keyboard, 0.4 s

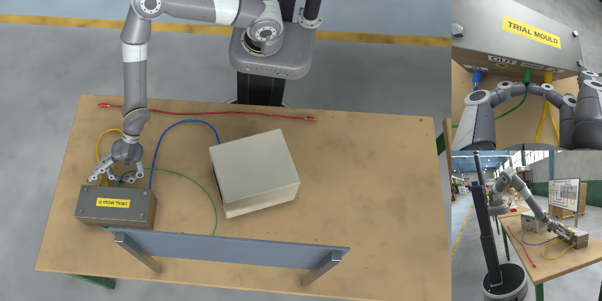R -436 1465 530, -31 72 -62, -94 -34 8, 1, tips 0 -14 158, 30 106 172, 0 11 161, -30 95 176. Base. Camera 2408, -3 91 40, 100 3 0

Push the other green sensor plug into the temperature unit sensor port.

> z22 thumb 0 -9 0 index 0 12 -9 middle 0 10 -1 ring 0 21 -12
